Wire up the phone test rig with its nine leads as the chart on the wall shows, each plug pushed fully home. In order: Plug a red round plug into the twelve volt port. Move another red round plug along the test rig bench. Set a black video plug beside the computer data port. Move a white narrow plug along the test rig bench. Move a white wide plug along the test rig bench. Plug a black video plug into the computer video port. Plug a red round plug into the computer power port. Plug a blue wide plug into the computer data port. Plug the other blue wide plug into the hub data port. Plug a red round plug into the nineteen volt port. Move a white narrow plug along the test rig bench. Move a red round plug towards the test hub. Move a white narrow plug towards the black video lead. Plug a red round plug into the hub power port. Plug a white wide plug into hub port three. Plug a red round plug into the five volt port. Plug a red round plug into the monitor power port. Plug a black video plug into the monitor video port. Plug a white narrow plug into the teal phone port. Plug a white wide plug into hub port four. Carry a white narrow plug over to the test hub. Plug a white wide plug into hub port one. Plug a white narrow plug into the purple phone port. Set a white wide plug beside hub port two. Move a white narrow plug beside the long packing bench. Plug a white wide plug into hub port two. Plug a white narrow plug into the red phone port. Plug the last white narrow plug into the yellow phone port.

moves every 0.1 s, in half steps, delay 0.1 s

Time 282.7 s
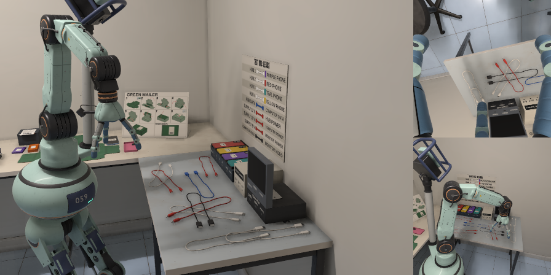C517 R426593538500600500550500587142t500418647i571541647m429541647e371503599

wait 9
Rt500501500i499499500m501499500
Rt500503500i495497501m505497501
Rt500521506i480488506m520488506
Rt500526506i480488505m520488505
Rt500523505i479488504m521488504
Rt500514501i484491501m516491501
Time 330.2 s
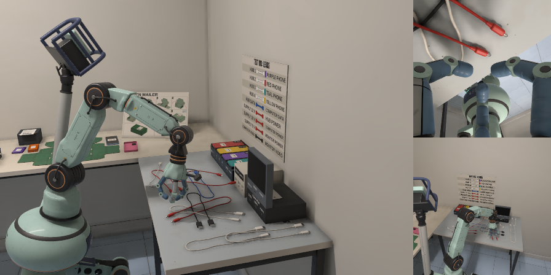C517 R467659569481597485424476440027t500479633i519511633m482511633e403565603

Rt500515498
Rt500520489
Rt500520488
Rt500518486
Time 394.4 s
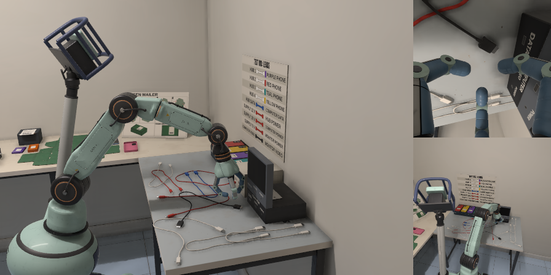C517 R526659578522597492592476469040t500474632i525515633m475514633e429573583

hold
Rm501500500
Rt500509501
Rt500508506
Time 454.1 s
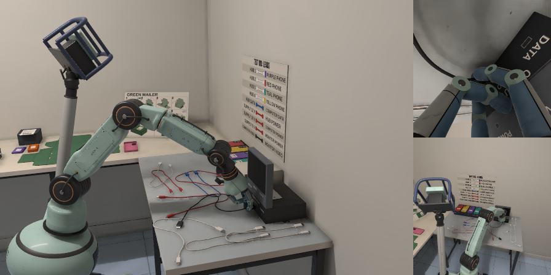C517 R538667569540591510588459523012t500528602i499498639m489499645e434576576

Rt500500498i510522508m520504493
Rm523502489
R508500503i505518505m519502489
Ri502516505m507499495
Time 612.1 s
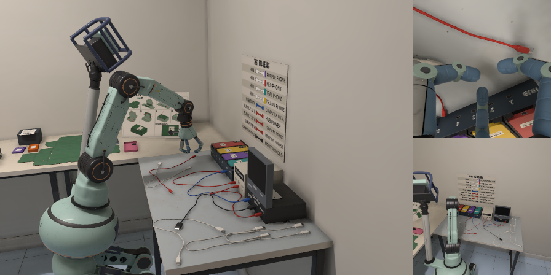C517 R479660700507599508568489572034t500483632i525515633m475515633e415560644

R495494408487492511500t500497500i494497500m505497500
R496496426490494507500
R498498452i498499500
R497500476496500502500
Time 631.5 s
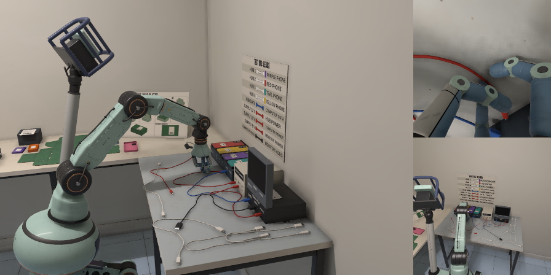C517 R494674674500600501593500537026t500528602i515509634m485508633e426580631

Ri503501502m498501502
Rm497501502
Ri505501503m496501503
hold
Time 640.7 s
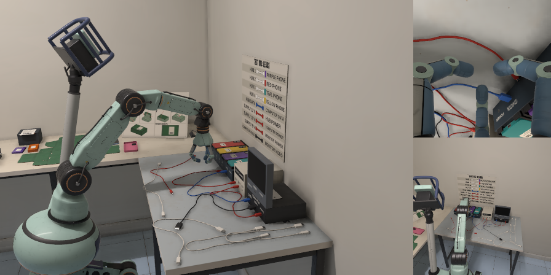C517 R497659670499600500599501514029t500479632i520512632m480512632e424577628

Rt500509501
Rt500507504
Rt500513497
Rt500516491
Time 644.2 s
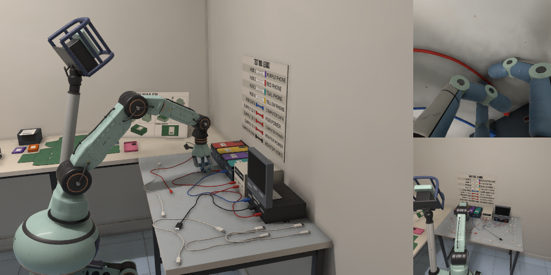C517 R494674675501600500590499543025t500528602i514508633m486508633e426580631

Ri502501502m498501502
Rt500500499i504501503m496501503
Rt500500498i505501503m495501503
hold
hold
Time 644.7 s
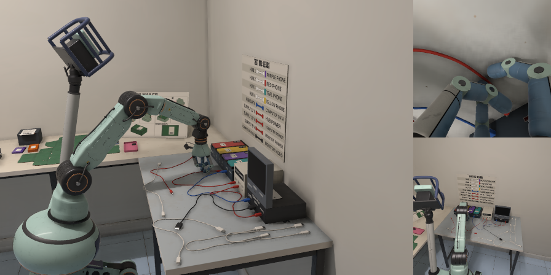C517 R494674675501600500590499543025t500528600i515508634m485508633e426580631

R500502500
hold
R500502500
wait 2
Rt500499498i494498501m506498501
hold
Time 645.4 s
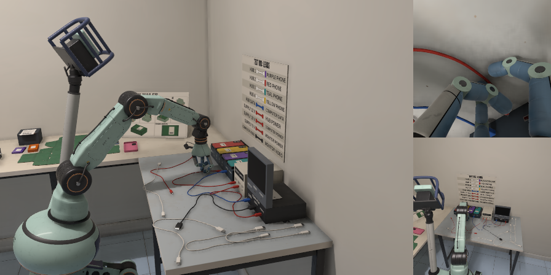C517 R494674675501600500590499543027t500528600i516508634m484508634e426580631

Rt500500499
Rt500500501i500500502m500500502
Ri503501503m497501503
Rt500500501i505501503m495501503
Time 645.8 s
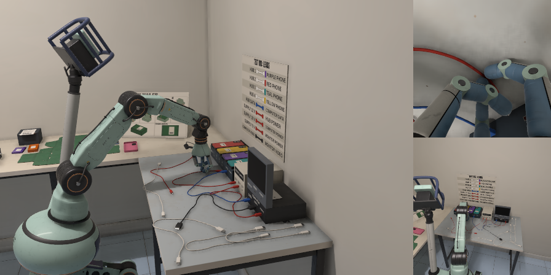C517 R494674675501600500590499543019t500527599i511506635m489506635e426580631

Rt500501502i506501504m494501504
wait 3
R500504500
hold
R500504500
hold
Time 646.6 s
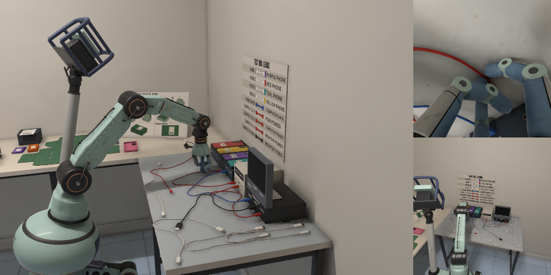C517 R494673675501600501590499543022t500528601i513506637m487506636e426580631

hold
Ri494498501m506498501
Ri492497498m508497498
Rt500500501m507498498
Ri498499500m502499500
Rt500499498i501500502m499500502
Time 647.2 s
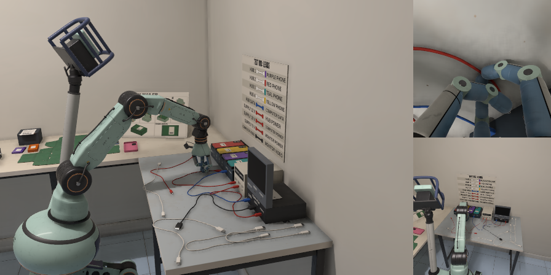C517 R494673675501600500590499543014t500528602i507503636m493504636e426580631

Ri501500503m499500503
Ri502500503m498500503
hold
hold
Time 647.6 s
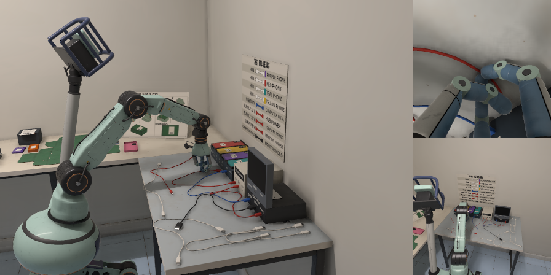C517 R495673675501600501590499543013t500527599i507503637m493503637e426580631

R498502499
R498498499
R500490500
R500480500t500501502i500500501m500500501
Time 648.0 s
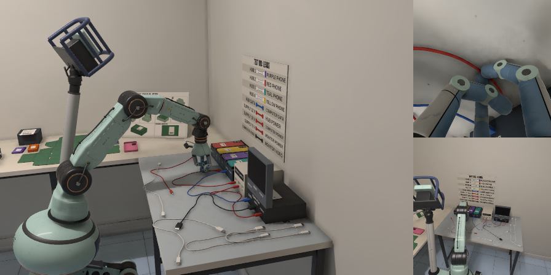C517 R494672675501600500590499543014t500527599i508503639m491503639e426580631

R500470500
R500468500t500500499
R500480500
hold
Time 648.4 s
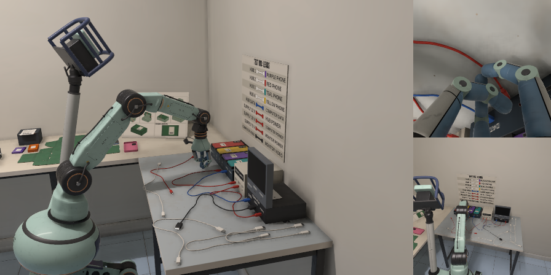C517 R494667675501600500590499543014t500528600i508503639m492503639e425578630

hold
R500498500
R500498500499500502500t500500501
R500498500
Rt500500502
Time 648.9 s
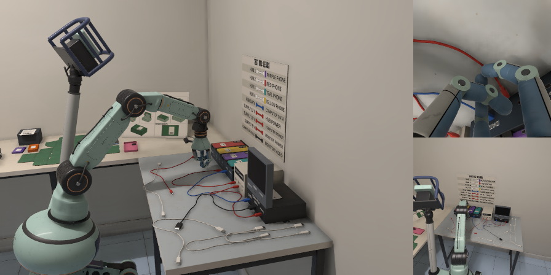C517 R494666675500600500591500543014t500528599i508503639m492503639e425578630

Rt500501502
Rt500500501
R500498500t500489514i497500494m503500494
R500482500t500462530i508506494m493506494
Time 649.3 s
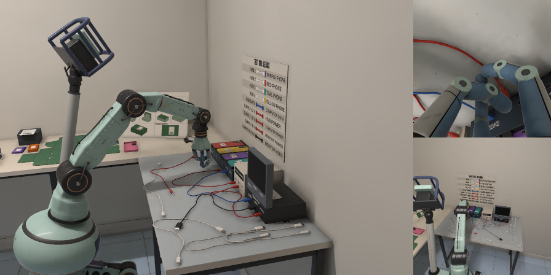C517 R494666675500600500591500543014t500528602i508503639m492503639e425578630

R503464500501502498500t500454528i512508495m489508495
R515462493505518486500i511507498
R525470486509538474500t500482505
R528484485509548467500
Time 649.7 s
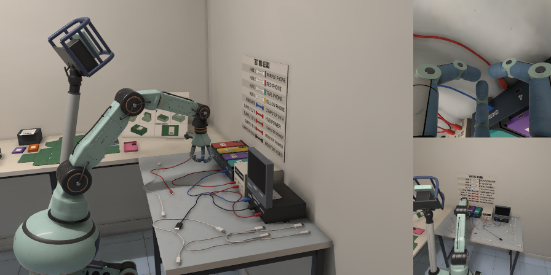C517 R497659674507600502594493534022t500482632i517510633m483510633e421574627

R528496488507552463500
R527504490504552464500
R527506490500548466500
R523504492498536472500
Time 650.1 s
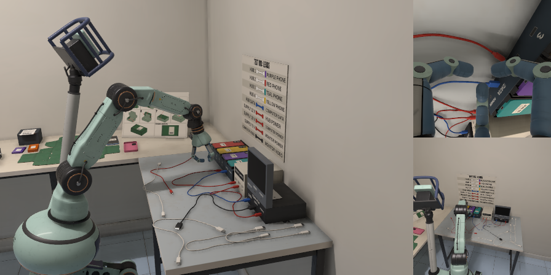C517 R503659671533594499594467496027t500479633i519511633m482511633e416570626

R518504496498526482500
R510502497500514490500
hold
R500500500498500499500
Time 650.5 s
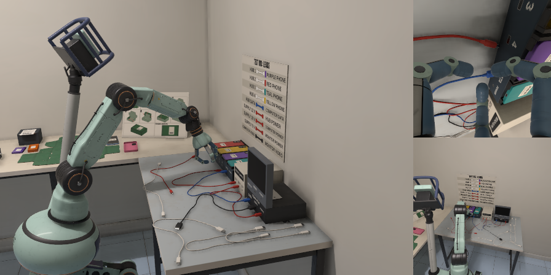C517 R507659669543590492588456481027t500479633i519511633m482511633e416570627

R500500500
hold
Rt500506503
Rt500509506
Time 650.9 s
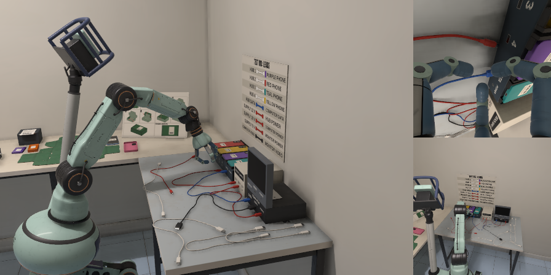C517 R507659669543590491588456482027t500479633i519511633m482511633e416570627

Rt500515498
Rt500520489
Rt500520488
Rt500518486
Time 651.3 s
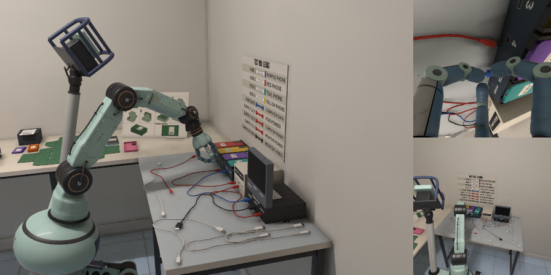C517 R507659669543590491588456482014t500502627i519511633m482511633e416570627

Rt500517485
Rt500515483
Rt500514484
Rt500510488
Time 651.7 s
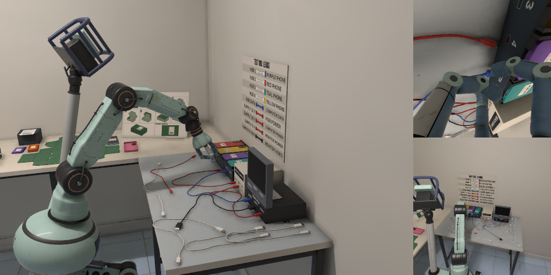C517 R507659669543590491588456482028t500522608i519511633m482511633e416570627

hold
hold
R505510503500496500500
R509520509500490503500
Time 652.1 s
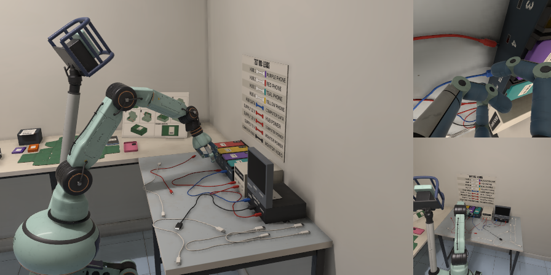C517 R507660670543590492588456483031t500528601i519511633m482511633e416571627

R513534512500480503500t500500501
R518544516500470503500
R517548514500470503500
R513550509500474503500t500500501
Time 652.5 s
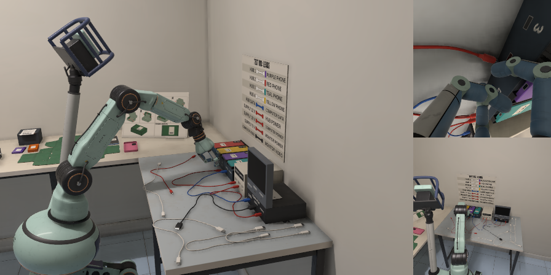C517 R511668673542591499591458500032t500528602i519511633m482511633e420574629

R507540505500486503500
R500528503
R500516500
R500510500
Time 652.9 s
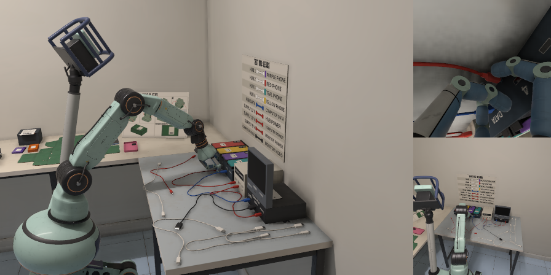C517 R512675674540591502591459505031t500528603i519511632m482511632e423577630

hold
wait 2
R500502500
R497496500
hold
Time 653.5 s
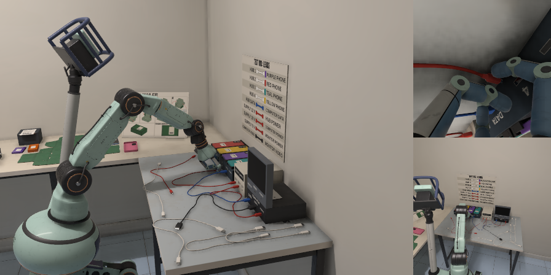C517 R511675674540591502591460505032t500528603i519511632m482511632e423577630

hold
hold
hold
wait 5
Ri493496502m507496502
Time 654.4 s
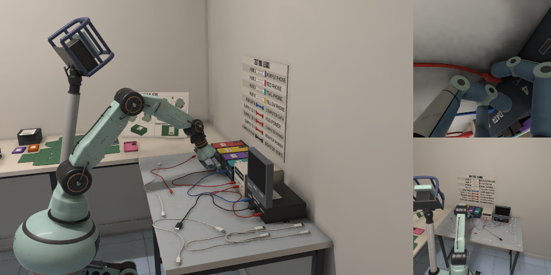C517 R511674674540591502591460505032t500528603i519511632m482511633e423577629

Ri492495500m508495500
Ri491495499m509494499
Ri491494497m509493496
Ri490494496m509493495
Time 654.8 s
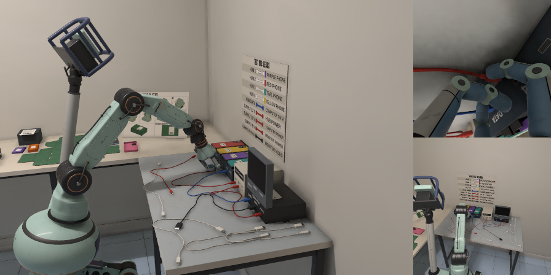C517 R511674674541591502591459505021t500528603i512506634m488507634e423576629

Ri490494495m510493494
R500504500t500500498i490496495m510495494
Rt500499497i490498495m511497494
Rm510498495
hold
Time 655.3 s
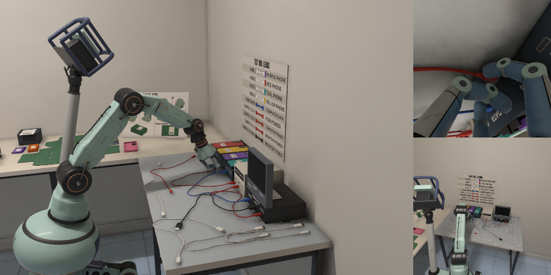C517 R511674674541591502591459505019t500527600i512503634m488503633e423576629

hold
R500494500
R500482500
R500468500
R500462500
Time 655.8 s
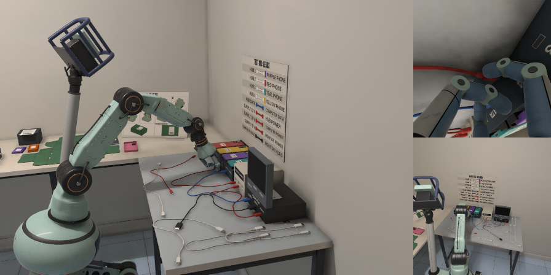C517 R511670674540591502591459505019t500527600i512503634m488503634e421575629

R500468500
R500478500
hold
R500496500
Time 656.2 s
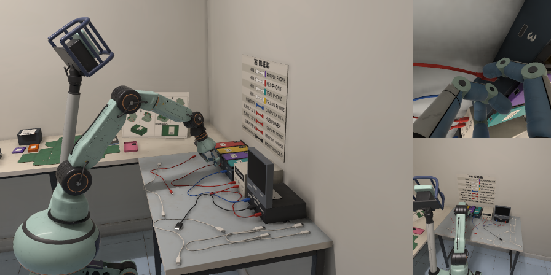C517 R511665674540591502591459505019t500527600i512503634m488503634e420574628

hold
hold
R500484500500498500500
R501470496500496503500
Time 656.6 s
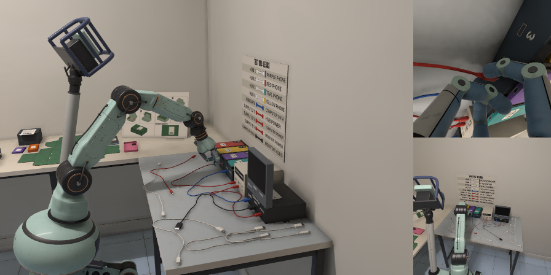C517 R511664674540591502591460506019t500527600i512503634m488503634e420573627

R504464471501494506500
R507470441499492509500
R509484423497490510500
R508500417499488512500
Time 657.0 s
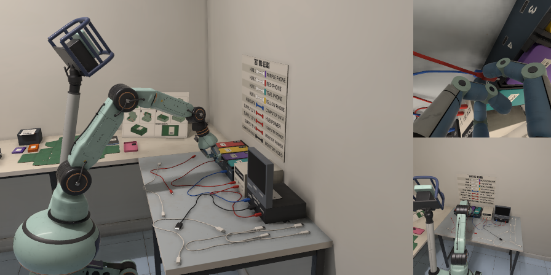C517 R512658663535594504593465511019t500527600i512503634m488503634e418571622

R509506415499488512500
R510508414497488510500
R509510415497488510500
R509508423499490509500
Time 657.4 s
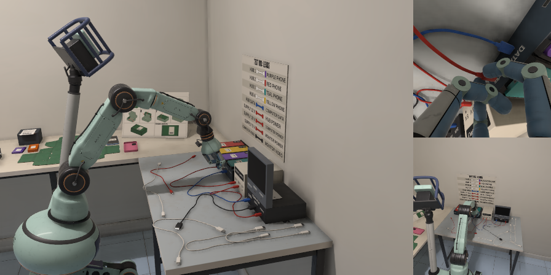C517 R514659645527596506594473521019t500527600i511503634m488503634e419570616

R506506440498494506500
R503504458
R502502480
hold
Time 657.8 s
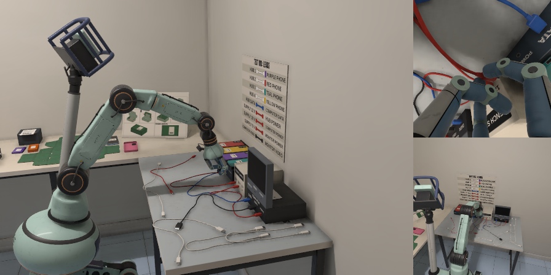C517 R514660635524597507594475523019t500527600i511503634m488503634e420570613

hold
hold
R499506509500498497500
R497512518500498493500
R495518528501496488500
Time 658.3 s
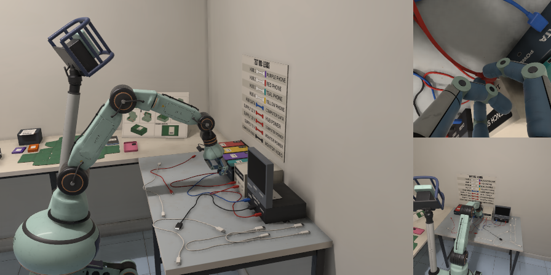C517 R514661636525597506594474524019t500527600i511503634m488503634e420570614

R493522537504496483500
R495524538505496479500
R498528533504494481500
R505526521503496485500
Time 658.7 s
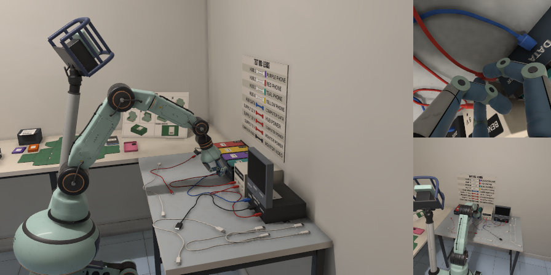C517 R514666644537592510589462526019t500527600i511503634m488502634e417569615

R509518509503498492500
R504508501
hold
R500500500
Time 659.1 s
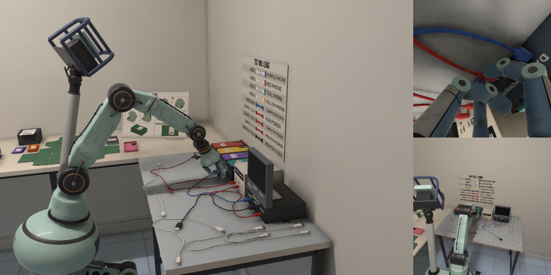C517 R515669646541590512586457527018t500527600i511503634m488502634e418569615

hold
R502500501501500498500
R510500500501496496500
R517500500499492494500t500501502
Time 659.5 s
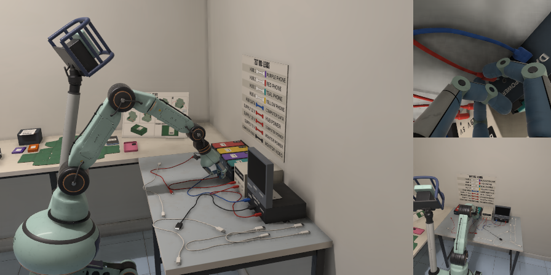C517 R516669646543590512585456528019t500527600i511503634m488502634e419569615

R516500502499492494500
R512500504t500501502
R510500503
R510500503
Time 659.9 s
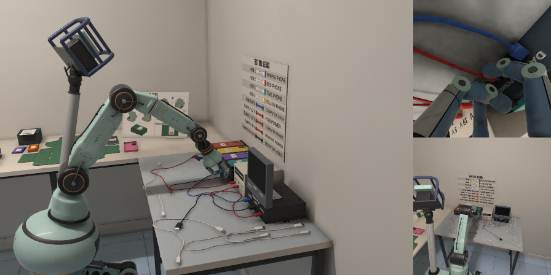C517 R519669646544589514583454531019t500528602i511503634m488502634e420570616

R508500503
R506500502
R506500502
R506500502
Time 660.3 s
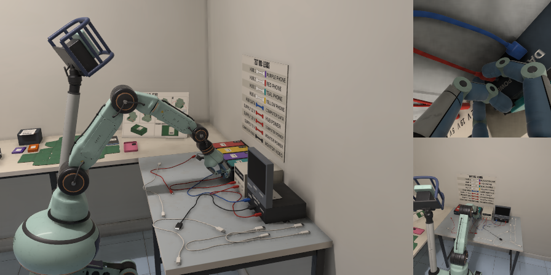C517 R520669647544589514583454531019t500529602i512502634m488500633e421571616

R506500502
hold
hold
Ri490500501m511501501
Ri488498497m513500497
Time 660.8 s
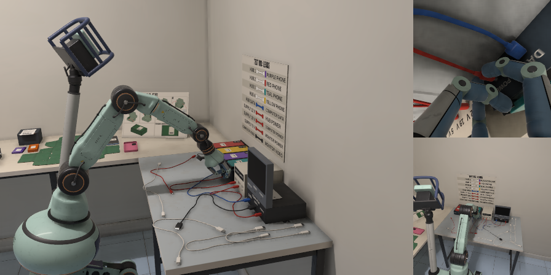C517 R521669647544589514583454531019t500529602i512501634m488500633e421571616

hold
Rt500499498i487499493
hold
hold
hold
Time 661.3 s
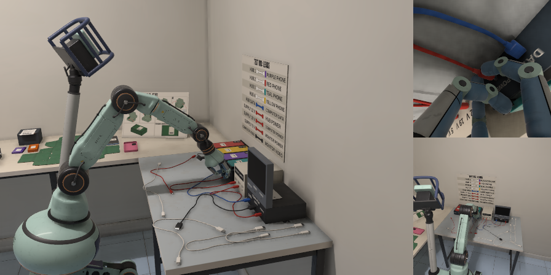C517 R521669647544589514583454531018t500528600i512501636m489498636e421571616

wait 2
R504498501501500498500
R506494502501500496500
R510494503502500494500
R510496503502500494500
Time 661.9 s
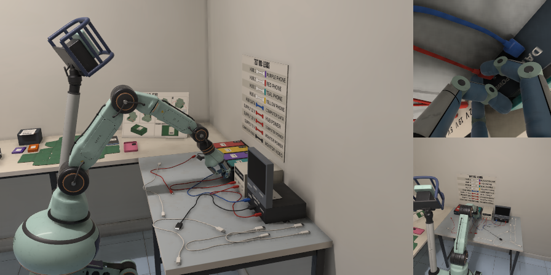C517 R521668647546587514582451531018t500527600i512499636m489497635e421571616

R510500503502500494500
R510500503502500494500
hold
R506500502
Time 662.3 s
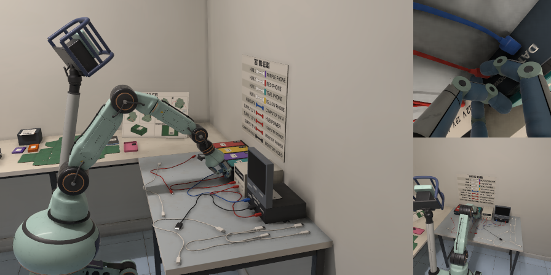C517 R523668647549586515580449530018t500528600i512499636m489497635e421571616

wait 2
R502500501
R498500499
R498500499
hold
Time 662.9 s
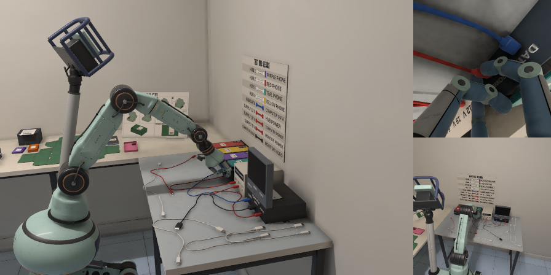C517 R522668647550586515580448530018t500527600i512500636m489498636e420570616

hold
R500500500t500500499i509506501m490507503
Ri510510504m488511506
Ri511511506m487514508
Rt500500501i508508506m491510506
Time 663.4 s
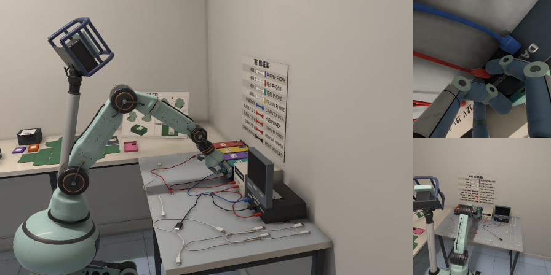C517 R522668647550586515580448530032t500528599i520509640m479508641e420570616

Ri500502504m499503504
Rt500501502i498499503m506500503
Rt500501502m510499502
Rm510500502
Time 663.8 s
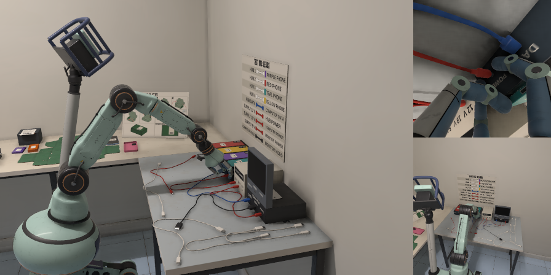C517 R522668647550586515580448530033t500528602i521510644m481508645e420570616

Rm509501500
Rm503502499
Rm495503498
Rm491502498
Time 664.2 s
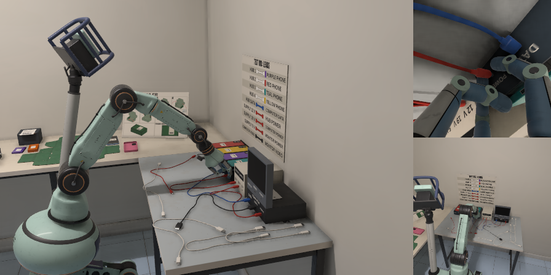C517 R522668647550586515580448530029t500529602i520510645m487508645e420570616

R499500502m490501498
R493500500499502502500m489501499
R485498497498506506500m489503501
R475496494499510512500i499500501m498502503
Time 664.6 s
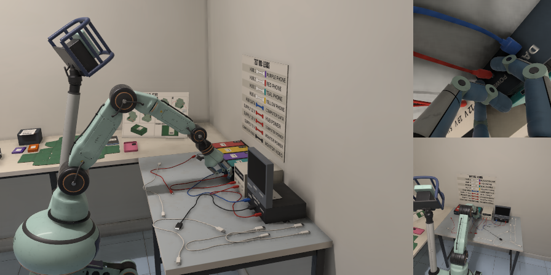C517 R520668647548587514582450529036t500529602i520510645m474509643e419570616

R467496494500512514500m505501503
R473496496499510512500i498500501m508500502
R482498497500506507500m507500501
R491498499501504506500i499500501
